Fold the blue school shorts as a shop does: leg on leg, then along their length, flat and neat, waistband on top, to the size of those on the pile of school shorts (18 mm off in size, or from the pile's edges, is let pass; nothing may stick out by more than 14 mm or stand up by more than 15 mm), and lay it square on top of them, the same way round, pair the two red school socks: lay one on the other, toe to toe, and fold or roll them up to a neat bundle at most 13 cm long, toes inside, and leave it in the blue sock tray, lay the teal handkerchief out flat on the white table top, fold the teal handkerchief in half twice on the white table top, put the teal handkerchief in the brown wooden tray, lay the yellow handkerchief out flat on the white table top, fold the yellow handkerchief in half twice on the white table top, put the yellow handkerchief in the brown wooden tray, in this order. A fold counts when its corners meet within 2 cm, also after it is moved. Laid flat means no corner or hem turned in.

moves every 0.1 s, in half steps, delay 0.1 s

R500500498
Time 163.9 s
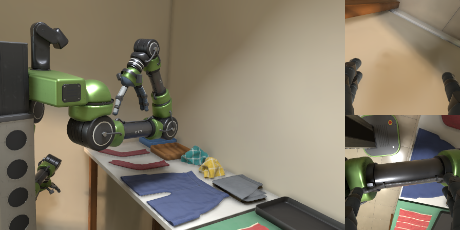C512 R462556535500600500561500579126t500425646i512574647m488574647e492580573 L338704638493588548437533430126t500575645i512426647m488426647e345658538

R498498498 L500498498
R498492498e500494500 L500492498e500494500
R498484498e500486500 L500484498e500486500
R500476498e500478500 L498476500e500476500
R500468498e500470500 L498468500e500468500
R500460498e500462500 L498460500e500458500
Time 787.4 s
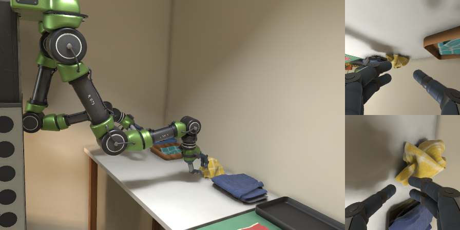C512 R539631591550574545555433550020t500481645i512518647m488518647e445587535 L467610635581557484519500598035t500526646i512474647m488475646e335592611

L498498498
R498498500
R498496500t500496500i500505500m500504500
R498488500494496501500t500487500i500513500m500513500
R500478502490488503500t500480500i500520500m500520500
R503466508483480505500t500475500i500525500m500525500
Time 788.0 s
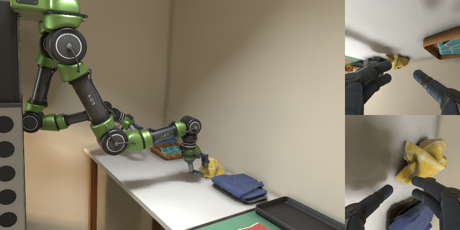C512 R539630591549575544555434552036t500473645i512526647m488526647e445586535 L467610635580557484519499598035t500526646i512474647m488475646e335592611

R506458511476472504500
R507456517470468505500
R509458521468466505500
R508466523468466501500
R507474521469466497500
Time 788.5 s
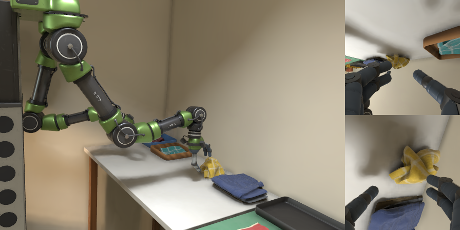C512 R541622594537585538543448573079t500451645i512547647m488547647e453581542 L467610635580557484519500598035t500526646i512474647m488475646e335592611

R506480523471466492500m500501500
R506482527471468492500
R507484531470468490500
R507486535470468490500
R508486537470466490500
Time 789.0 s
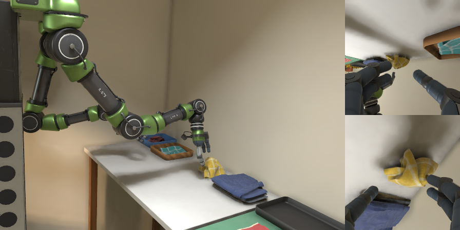C512 R542619600533590527520465591079t500451645i512547647m488548647e457575550 L467610635580557484519500598035t500526646i512474647m488475646e335592611

R508486537470466490500
R509488535470468490500
R509488533470468490500
R508492527470468490500
R510494523470468490500
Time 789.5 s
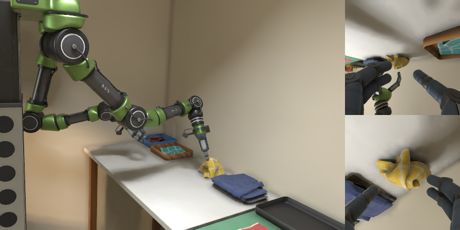C512 R545616607534593515495486599079t500451645i512547647m488548647e459568559 L467610635580557484519500598035t500526646i512474647m488475646e335592611

R515504520476474491500
R521514517485482494500
R522530513
R519542507
R516550502
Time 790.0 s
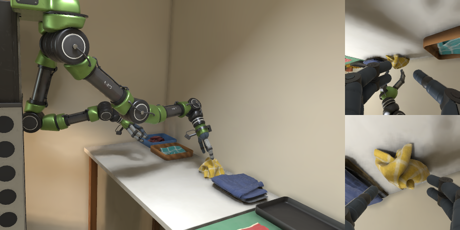C512 R549620611536593508479500598079t500451645i512547647m488548647e461562565 L467610635580557484519500598035t500526646i512474647m488475646e335592611

R514550498
R510542497
R505532495
R503518495
R501508496
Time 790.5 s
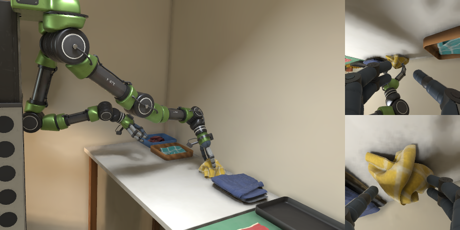C512 R551629611536593508479500598079t500451645i512547647m488548647e465556568 L467610635580557484519500598035t500526646i512474647m488475646e335592611

hold
R497498496
hold
hold
hold
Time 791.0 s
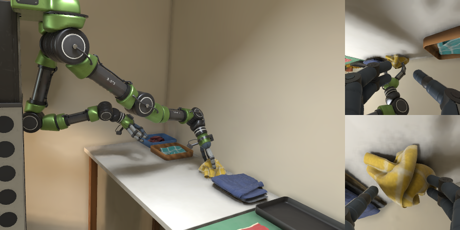C512 R552630611536593508479500598079t500451645i512547647m488548647e466555568 L467610635580557484519500598035t500526646i512474647m488475646e335592611

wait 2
Rt500505500i500495500m500496500
hold
Rt500505500i500495500m500496500
Rt500505500i500495500m500495500
Rt500505500i500495500
Rt500505500i500495500m500495500
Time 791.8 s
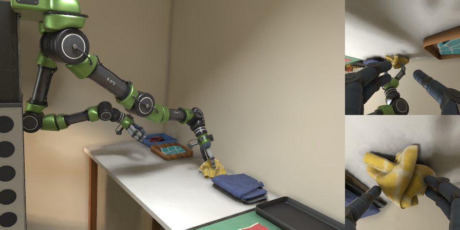C512 R552630611536593508479500598069t500457645i512542647m488543647e465556568 L467610635580557484519500598035t500526646i512474647m488475646e335592611

Rt500505500i500495500m500495500
Rt500505500i500495500m500495500
Rt500505500i500495500m500495500
Rt500505500i500495500m500495500
Rt500505500i500495500m500495500
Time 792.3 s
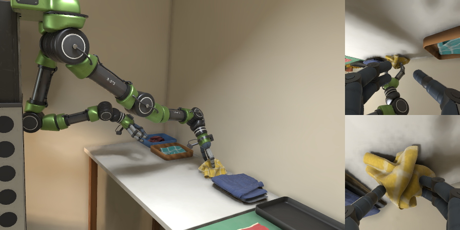C512 R552630611536593508479500598054t500465645i512535647m488536647e465556568 L467610635580557484519500598035t500526646i512474647m488475646e335592611

Rt500505500i500495500m500495500
Rt500505500i500495500m500494500
Rt500505500i500494500m500494500
Rt500505500i500494500m500494500
Rt500505500i500494500m500494500
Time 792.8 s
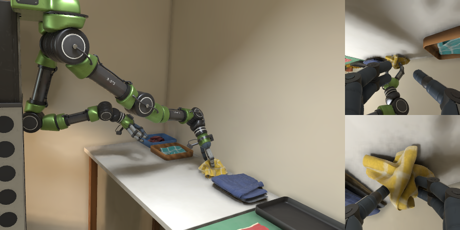C512 R552630611536593508479500598039t500472646i512527647m488528647e465556568 L467610635580557484519500598035t500526646i512474647m488475646e335592611

Rt500505500i500494500m500494500
Rt500505500i500494500m500494500
Rt500505500i500494500m500494500
Rt500505500i500494500m500494500
Rt500505500i500494500m500494500
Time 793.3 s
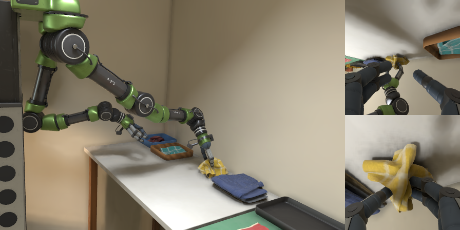C512 R552630611536593508479500598023t500480646i512519647m488520647e465556568 L467610635580557484519500598035t500526646i512474647m488475646e335592611

Rt500505500i500494500m500494500
Rt500505500i500494500m500494500
Rt500505500i500494500m500494500
Rt500505500i500494500m500494500
Rt500505500i500493499m500494499
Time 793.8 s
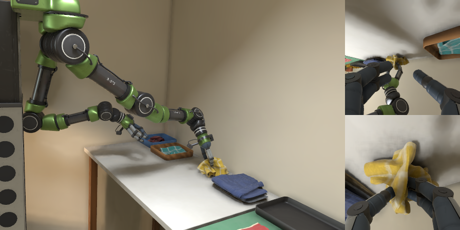C512 R552630611536593508479500598007t500487646i512510647m488511647e465556568 L467610635580557484519500598035t500526646i512474647m488475646e335592611

Rt500506500i500493499m500493499
Rt500506499i500493499m500494499
Rt500507499m500494499
Rt500507497i500494497m500495498
Rt500516492i500487494m500488494
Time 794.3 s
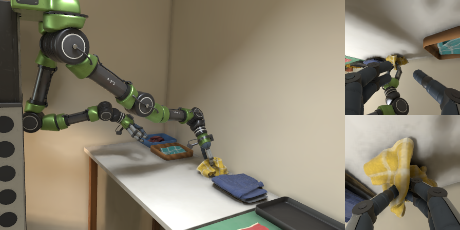C512 R552630611536593508479500598000t500490647i512506648m488506648e465556568 L467610635580557484519500598035t500526646i512474647m488475646e335592611

Rt500524486i500480489m500481490
R498496498t500526485i500479489m500480490
Rm500480490
hold
hold
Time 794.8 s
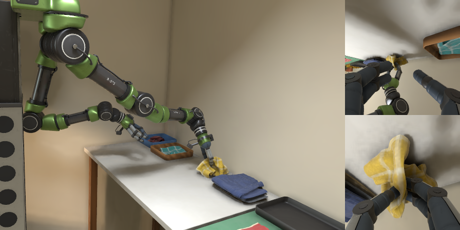C512 R552630611536593508479500598000t500492646i512505647m488505647e465556568 L467610635580557484519500598035t500526646i512474647m488475646e335592611

R498496498
hold
hold
R497496496
R497494496
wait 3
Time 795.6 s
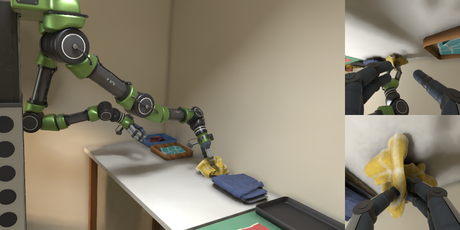C512 R551629611536593508479500598000t500492646i512505647m488505647e465556568 L467610635580557484519500598035t500526646i512474647m488475646e335592611

R498496498
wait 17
R497486496
R497470496
R493452493
R488438490
R482430487
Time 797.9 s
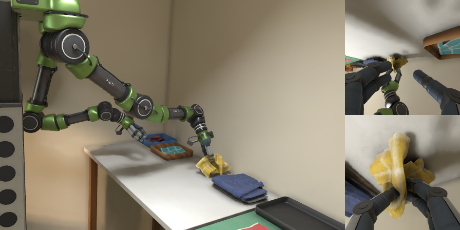C512 R551625611536593508479500598000t500492646i512505647m488505647e464558567 L467610635580557484519500598035t500526646i512474647m488475646e335592611

R478430485
R473432484502496498500
R467434483503492495500
R459440482507488493500
R453444483509486493500
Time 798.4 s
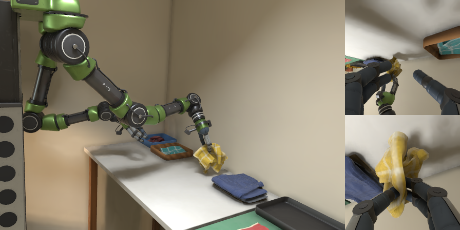C512 R547610608537592510477499597000t500492646i512505647m488505647e458567562 L467610635580557484519500598035t500526646i512474647m488475646e335592611

R447450484509484493500
R443454484509484493500
R439458485509484493500
R437460485509484493500
R437462483511482492500
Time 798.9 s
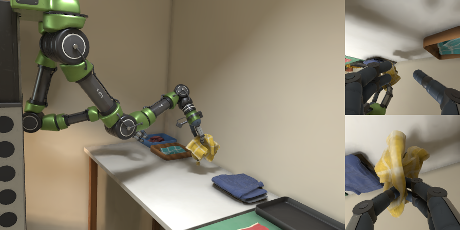C512 R536600605541589520466494594000t500492646i512505647m488505647e448578555 L467610635580557484519500598035t500526646i512474647m488475646e335592611

R435466482511480494500
R435468482511478494500
R434470480510474497500
R434474480510472498500
R434476478510472498500
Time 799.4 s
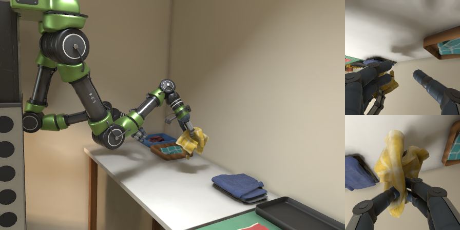C512 R522592602541585533452489587000t500492646i512505647m488505647e438586546 L467610635580557484519500598035t500526646i512474647m488475646e335592611

R434478478510472498500
R434480478510472498500
R442486480508476499500
R455490485508482499500
R472494490
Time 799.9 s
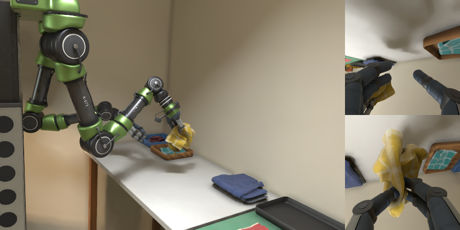C512 R508588598533582547435484574000t500492646i512505647m488505647e429591537 L467610635580557484519500598035t500526646i512474647m488475646e335592611

R487498494502494500500
R495500497
hold
hold
hold
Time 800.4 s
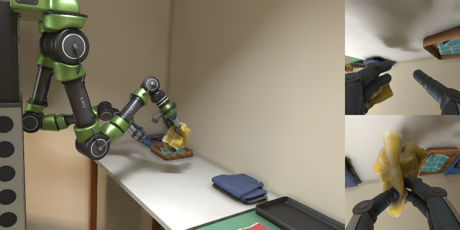C512 R505587597531581550432483571000t500492646i512505647m488505647e427592534 L467610635580557484519500598035t500526646i512474647m488475646e335592611

hold
R498494500 L498500498
R498488500e502490502 Le500490500
R498480500e500482500 Le498482500
R498474498e500472498 Le498472500
R498468498e500468498 Le498466500
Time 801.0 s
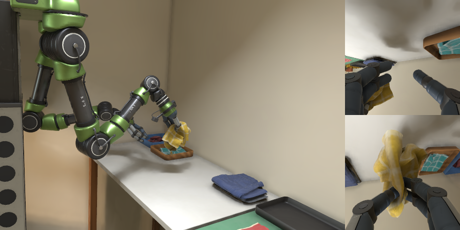C512 R505586597531581550432483571000t500492646i512505647m488505647e427591535 L467610635580557484519500598035t500526646i512474647m488475646e335591611

R498462498e500462500 Le498460500
R500456498e500456500 L498502500e498456500
R500452498e500452500 Le498452500
R500448498e500450500 Le500450500
R498446498e500448500 Le500448500
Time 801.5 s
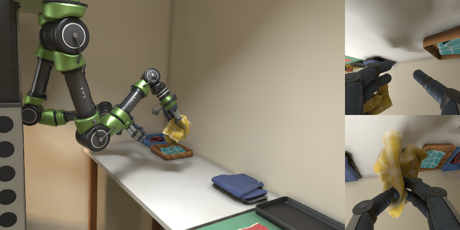C512 R505578597531581550432483571000t500492646i512505647m488505647e427583535 L467610635580557484519500598035t500526646i512474647m488475646e334583611

R498446498e500448500 Le502448502
R498446498e500448500 L498498498e504448501
R498448498e500448500 Le504450501
R498450498e500448500 Le506450501
R498454498e500452498 Le506454501
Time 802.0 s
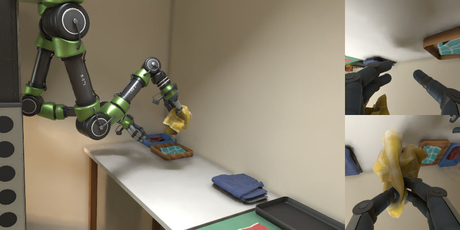C512 R505566597531581550432483571000t500492646i512505647m488505647e427572535 L467610635580557484519500598035t500526646i512474647m488475646e334571611

R498458498e500458500 L500498498e506460501
R498464498e500464500 Le506466501
R498470498e500472500 Le506474501
R498478500e500478500
R498486500 L498496498
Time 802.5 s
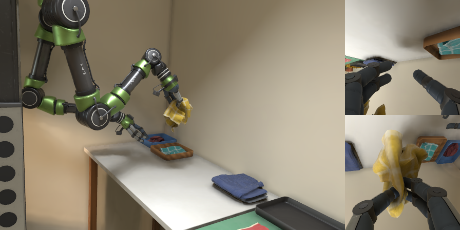C512 R505558597531581550432483571000t500492646i512505647m488505647e427563534 L467610635580557484519500598035t500526646i512474647m488475646e335563611

hold
hold
hold
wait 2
R499498496502494500500 L497496496t500506500i500494500m500494500
R499500496504488499500 L495492495499500496500t500510500i500490500m500490500
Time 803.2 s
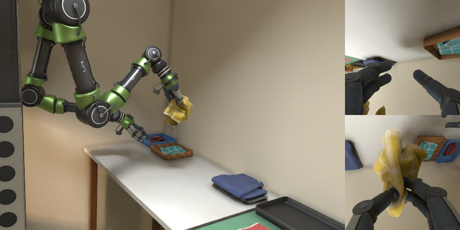C512 R505556597531581550432483571000t500492646i512505647m488505647e427561535 L467610635580557484519500598035t500526646i512474647m488475646e335561611

R499502494506480499500 L494486489499500494500m500491500
R501504492508474499500 L492480485498502490500
R501504492508470499500 L491476483498502490500
R501506492508468499500 L489476483498502490500
R501504492508468499500 L491476483497502490500
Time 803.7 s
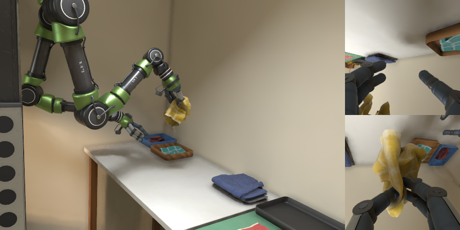C512 R505557597524579557422480559000t500492646i512504647m488505647e426562531 L466607633583554484520499598054t500536646i512465647m488465646e333561612

R501504492510468500500 L491478483497502490500
R501504492510468500500 L491478483496500488500
R501506494510468498500 L489478483498500488500
R501506494508468499500 L489478483498502488500
R501506494508468499500 L491476483498502490500
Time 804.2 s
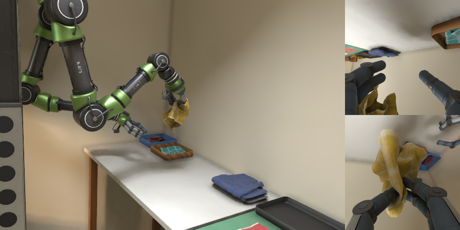C512 R505558595509575566410477538000t500492646i512504647m488504647e426563527 L464602630586547482520500598054t500536646i512465647m488465646e329559612

R501506494508470499500 L491476483498502490500
R501506494510468498500 L491476483498500490500
R501506494510468498500 L489478483496502488500
R501504494510468498500 L489478483496502488500
R501504494508468501500 L489478483496502488500
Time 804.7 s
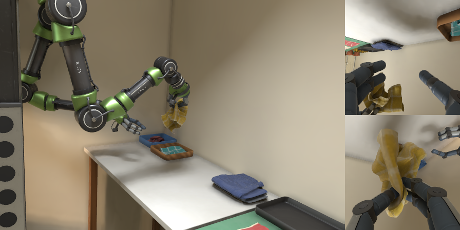C512 R505560595493570571404476514000t500492646i512504647m488504647e427563525 L463597626590540480521500598054t500536646i512465647m488465646e325558613

R501504494508468501500 L491478483498500490500
R501506494508468499500 L491476483498500490500
R501506494508468499500 L492478485498502490500
R501506494508468499500 L489478483498502488500
R501504494508468499500 L489478483498502488500
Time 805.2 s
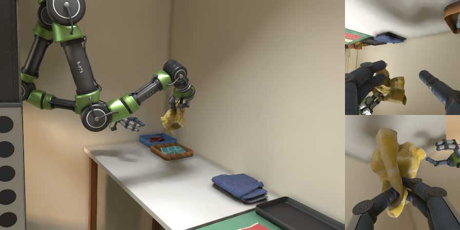C512 R506561594476566571403476489000t500492646i512504647m488504647e431562525 L461593623592533479522500598054t500536646i512465647m488465646e322556615

R501504496510468498500 L491476483498502488500
R501506496510468500500 L491476483497502490500
R501506496508468501500 L491478483497502490500
R501506496508468501500 L489478483497500490500
R501504496508468499500 L489478483498500488500
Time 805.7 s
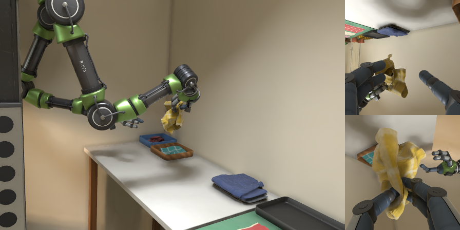C512 R506563593459561568409478465000t500492646i512504647m488504647e438560525 L460588619594525477524500597054t500536646i512465647m488465646e319555617

R501504496510470498500 L490478485498500488500
R501504494508468499500 L491478483498502488500
R499506496508470499500 L492478485498502490500
R499504496506474499500 L492480485499502492500
R500504498506480499500 L494484489499502494500
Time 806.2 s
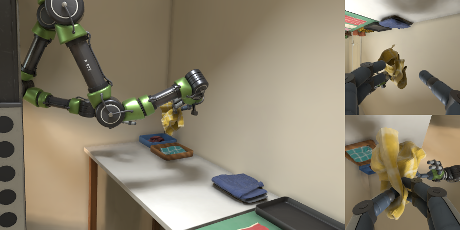C512 R506564592444558560420481444000t500492646i512504647m488504647e445557526 L458583616596517476524500597054t500536646i512465647m488465646e317554621

R500500498504488499500 L495492493499500496500
R498500498
hold
hold
hold
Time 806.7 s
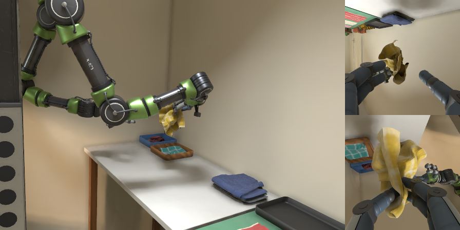C512 R506564591439556556425483436000t500492646i512504647m488504647e447556527 L457581615596515476524500597054t500536646i512465647m488465646e316554622

hold
hold
hold
hold
hold
